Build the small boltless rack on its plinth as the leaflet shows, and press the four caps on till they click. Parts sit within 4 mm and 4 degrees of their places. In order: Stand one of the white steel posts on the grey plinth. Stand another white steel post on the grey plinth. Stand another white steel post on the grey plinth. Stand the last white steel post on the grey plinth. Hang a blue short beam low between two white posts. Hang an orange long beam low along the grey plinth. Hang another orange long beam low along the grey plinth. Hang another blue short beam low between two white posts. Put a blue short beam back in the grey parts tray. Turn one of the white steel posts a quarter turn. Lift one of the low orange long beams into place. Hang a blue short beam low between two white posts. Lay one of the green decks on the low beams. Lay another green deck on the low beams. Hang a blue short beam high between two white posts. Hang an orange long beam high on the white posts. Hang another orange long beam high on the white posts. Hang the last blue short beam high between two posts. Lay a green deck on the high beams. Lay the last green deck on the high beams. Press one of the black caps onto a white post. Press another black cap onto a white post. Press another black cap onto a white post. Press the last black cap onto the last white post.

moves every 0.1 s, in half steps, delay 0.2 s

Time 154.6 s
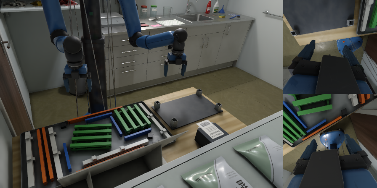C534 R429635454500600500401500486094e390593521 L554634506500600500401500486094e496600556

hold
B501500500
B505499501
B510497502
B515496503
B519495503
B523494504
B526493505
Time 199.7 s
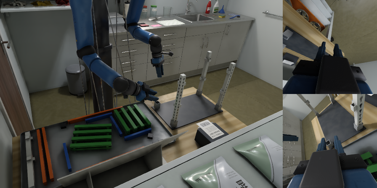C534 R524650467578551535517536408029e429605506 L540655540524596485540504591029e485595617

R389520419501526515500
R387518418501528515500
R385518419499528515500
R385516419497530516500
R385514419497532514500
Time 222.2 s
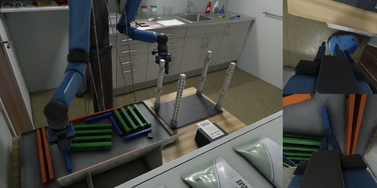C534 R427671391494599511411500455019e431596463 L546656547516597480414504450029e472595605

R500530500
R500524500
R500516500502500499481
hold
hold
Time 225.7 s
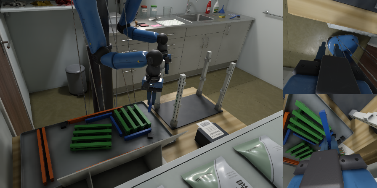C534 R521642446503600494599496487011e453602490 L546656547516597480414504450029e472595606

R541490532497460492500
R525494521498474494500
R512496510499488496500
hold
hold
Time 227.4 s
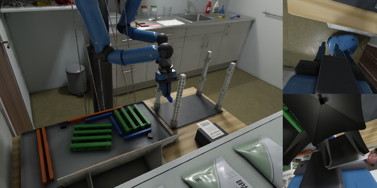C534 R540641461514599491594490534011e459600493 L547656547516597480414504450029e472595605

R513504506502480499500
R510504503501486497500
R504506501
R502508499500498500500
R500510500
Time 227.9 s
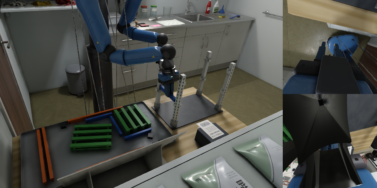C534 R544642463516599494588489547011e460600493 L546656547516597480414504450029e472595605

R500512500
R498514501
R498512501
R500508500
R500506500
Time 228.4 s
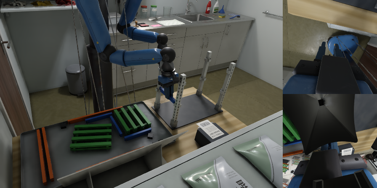C534 R543646463515599494588489547011e460600493 L546656547516597480414504450029e472595605

hold
hold
R500500500
hold
hold
R500500500500500500510
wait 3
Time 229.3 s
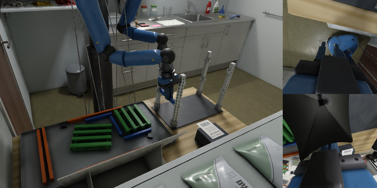C534 R544647463515599494588489547017e460600493 L546656547516597480414504450029e472595605

R498488501
R494468502
R489448500500502500500
R481434494501506502500
R462446471502518506497
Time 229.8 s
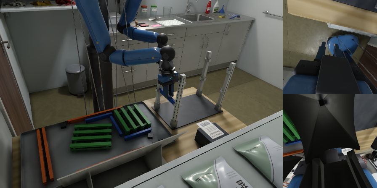C534 R542641463515599494588489547021e460600493 L546656547516597480414504450029e472595605

R435482434505538509500
R419514406508554510500 L500500500
R415530395508562510500
R416538392507564512500
R418544394506562511500
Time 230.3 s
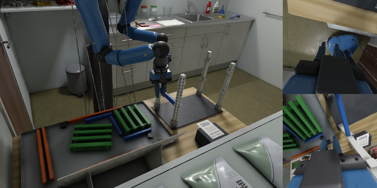C534 R527636448508600495598493516019e457601490 L547656547516597480414504450029e472595605

R421544395505562509500
R421542395503562508500
R422542397502560506500
R419544395501560504500
R419544395501558502500
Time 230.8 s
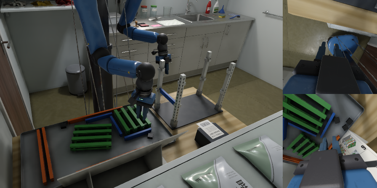C534 R505648419498600500591502458018e454599480 L547656547516597480414504450029e472595605

R420546397498556501500
R423548405496552499500
R431548417495546498500
R450546439497534497500
R473542467497518499500
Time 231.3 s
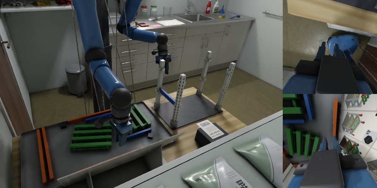C534 R482662390499600501554502416018e450593462 L546656547516597480414504450029e472595605

R489530487497508499500
hold
hold
R501500502
hold
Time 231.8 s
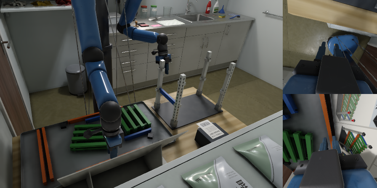C534 R478668386500600500546500411018e449591458 L547656547516597480414504450029e472595605

hold
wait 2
R500512500
R501524497
R501528497
R500528500
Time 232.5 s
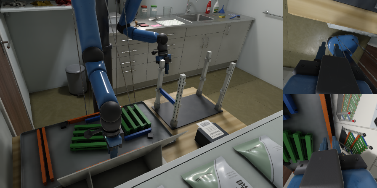C534 R478669386500600500547500412018e449591458 L546656547516597480414504450029e472595605

R500530500
R500530500
R500522500
R500514500498500501482
R500508500
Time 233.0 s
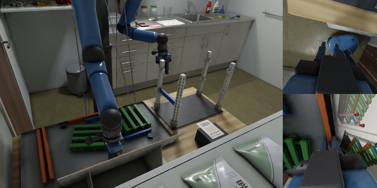C534 R478678386500600500547501412018e451588454 L546656547516597480414504450029e472595605

hold
hold
R500496500
R500480500
R500458500
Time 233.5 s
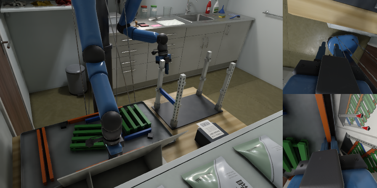C534 R478680385499600500547500412011e451587453 L546656547516597480414504450029e472595605

R501434502
R505420509
R524420532502498499500
R545426558506496498500
R559438581505492496500
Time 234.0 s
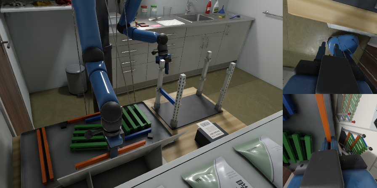C534 R479667386500600499547499411011e449592459 L546656547516597480414504450029e472595605

R569446594504490494500
R573450601502490493500
R575450600502490493500
R573454601501492491500
R573458601501492491500
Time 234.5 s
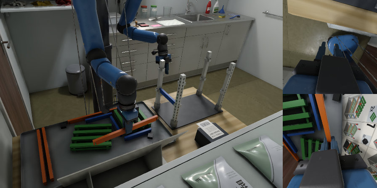C534 R497648410504600501553499415011e450599477 L547656547516597480414504450029e472595605

R574460603501490491500
R576462604499490492500
R576464604498492494500
R578466603499494496500
R583468599
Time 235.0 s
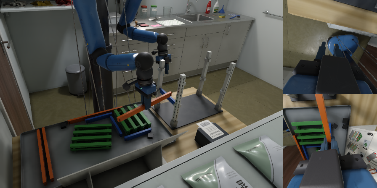C534 R515638435511599501559494419011e451601486 L546656547516597480414504450029e472595605

R588472596502500499500
R596476588505504502500
R600484583508508505500
R602496580508510510500
R600510581505510513500
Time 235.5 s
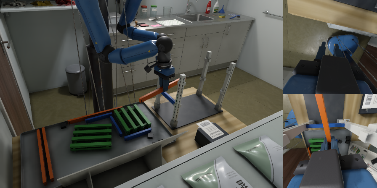C534 R538630461511599501560494420011e462599490 L546656547516597480414504450029e472595605

R592524583500508513500
R583532587497504510500
R569534583496502506500
R555532574496500501500
R539526554497498497500
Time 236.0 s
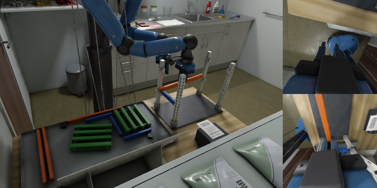C534 R565635485499600502554502416011e488585496 L547656547516597480414504450029e472595605

R526516535497500497500
R513506517
R504502505
hold
hold
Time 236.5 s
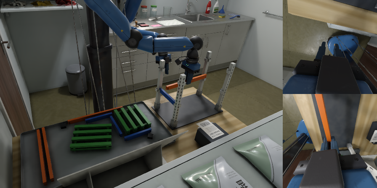C534 R573640495500600499553500415011e493581500 L547656547516597480414504450029e472595605

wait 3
R491500516500498500500
R481500530503496501500
R484502531
R491504527500502500500
R493506522500508500500
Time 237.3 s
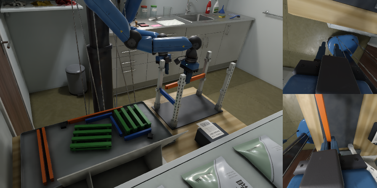C534 R570641499499600501555501416011e491583502 L547656547516597480414504450029e472595605

R493506515500510500500
R493506509500510500500
R494506507
R497506503500504500500
R498506501
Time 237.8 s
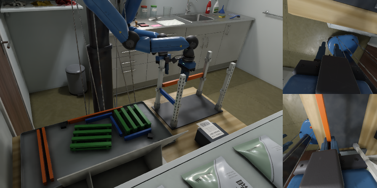C534 R569642504499600500549501413011e489585503 L547656547516597480414504450029e472595605

R498510501
R500512500
R500512500
R500512500
R500510500
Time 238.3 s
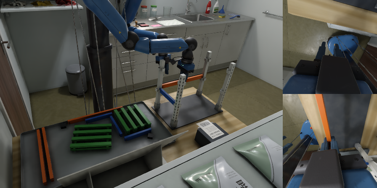C534 R568646504499600500548501412011e489585504 L547656547516597480414504450029e472595605

R500506500
hold
hold
hold
hold
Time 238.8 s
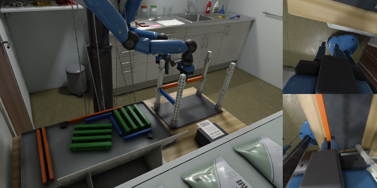C534 R568648504499600500548501412011e489585504 L547656547516597480414504450029e472595605

hold
R498500501500500500510
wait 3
R500488500
R500470500
R499452498
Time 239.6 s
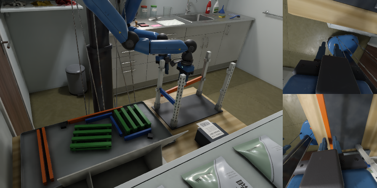C534 R568648504499600500548501412021e489585504 L546656547516597480414504450029e472595605

R498438494502502499500
R489432476503514497500
R474434448505532492500
R461444423507548489500
R450454403507556489500
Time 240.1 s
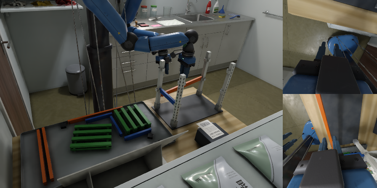C534 R566631499503600502537501407021e485588501 L547656547516597480414503450029e472595605

R442468393506558487500
R438480389504556488500
R432490391501554491500
R425498395502552493500
R421504399501548496500
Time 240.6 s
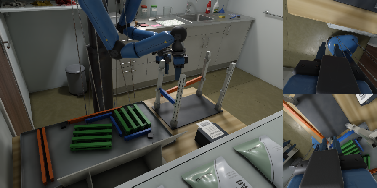C534 R550622470517599502486504401021e470596491 L546656547516597480414504450029e472595605

R417504401499544496500
R414504399499544498500
R412504400499542498500
R413504402497542499500
R413504402496542499500
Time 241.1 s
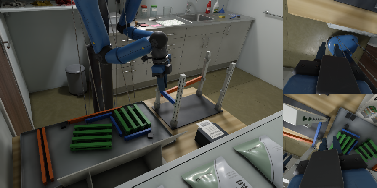C534 R529623446520598496450506414021e458600487 L546656547516597480414504450029e472595605

R411504403495542498500
R409502403492542496500
R409500403492542496500
R407500404492544496500
R407500404490544495500
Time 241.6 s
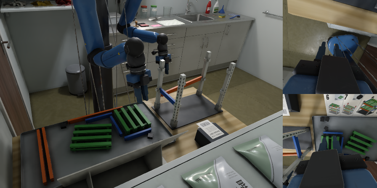C534 R502623417519597483419506442021e447602483 L546656547516597480414504450029e472595605

R408500406490544495500
R413498413490542495500
R421498423489536493500
R437500438490528495500
R457498458493520498500
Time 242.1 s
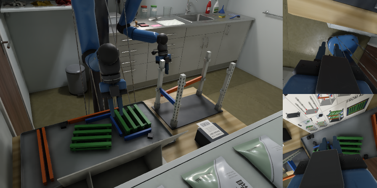C534 R478623393515594468403508477021e442601479 L546656547516597480414504450029e472595605

R476498475496512499500
hold
R499500498
hold
hold
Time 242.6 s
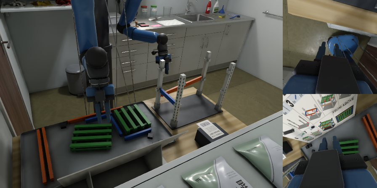C534 R472623387513592464401508487021e440601477 L546656547516597480414504450029e472595605

B499502502
B497508507
B494517515
B491526523
B488533529
B486539534
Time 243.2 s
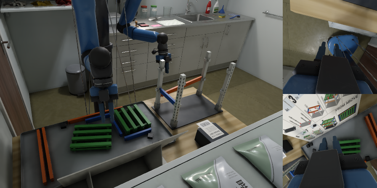C534 R479624391514592465402509483021e447601483 L548655553517597481415504447029e473595613

B484543538
B483544539
B484543538
B485540536
B486536533
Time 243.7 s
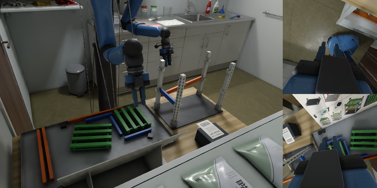C534 R511623420518592466405508470021e466601506 L557656590519597483423503436029e474595638

B489530528
B492523520
B495514512
B498505505
hold
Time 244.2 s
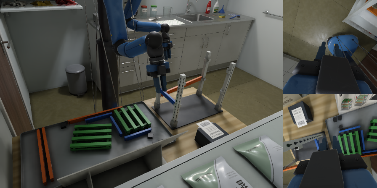C534 R531622444522592468408508461021e476601522 L560656617521597484430503428029e472595654

hold
R499502496
hold
hold
R483504506502508499500
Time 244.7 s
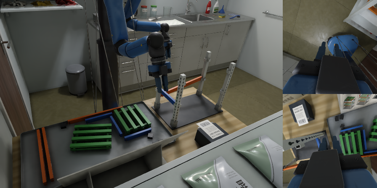C534 R531623442522592469409508460021e476601522 L559655617521597485431504428029e472595653

R461518504508516499500
R436532504515524499500
R415540506517534500500
R398546512519544499500
R387550518519550499500
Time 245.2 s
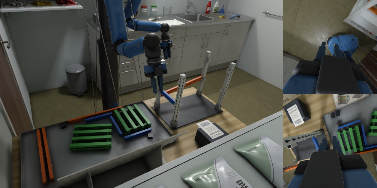C534 R521628445518594473404511474021e472603525 L560656617521597485431504428029e472595654

R383550524519552499500
R383550524519554499500
R385550523519556499500
R385550523518556502500
R383550524516558503500
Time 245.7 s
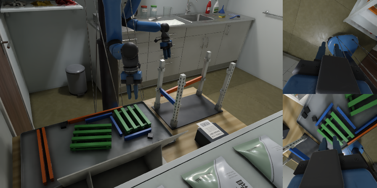C534 R490642450509598484404513524021e463605534 L560656618521597485431504428029e472595654

R384550527516560503500
R387550529514562503500
R391552529512562504500
R407554525510554503500
R428554520506542504500
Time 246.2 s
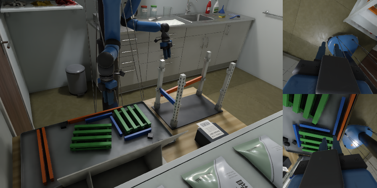C534 R459656457503600496433505574021e460605540 L560656617521597485431504428029e472595654

R457548511504524505500
R482536504501510504500
R496518499
R500506500
R500500500500500500500
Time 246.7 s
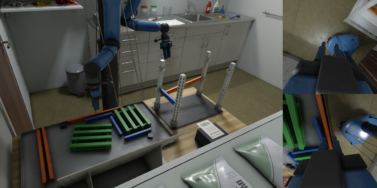C534 R446667461500600500455500589021e460605540 L559656617521597485431504428029e472595654

hold
hold
hold
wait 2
R504500494
R509502488500498500500
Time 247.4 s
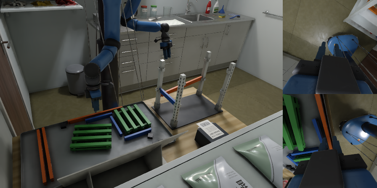C534 R446668461500600500455500589021e460605540 L560656617521597485431504428029e472595654

R505512492
R501524496
R500532500
R500532500
R500522500
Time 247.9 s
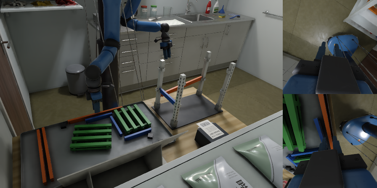C534 R447672460500600500454500589021e460605538 L560656617521597485431504428029e472595654

R500510500
R500504500
R501504502500500500478
hold
hold
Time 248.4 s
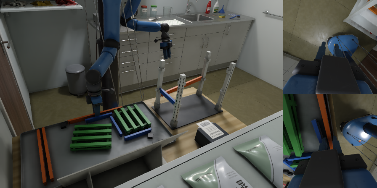C534 R447676460500600500454500589021e460605538 L560656617521597485431504428029e472595654

hold
hold
hold
R500496500
R500480500
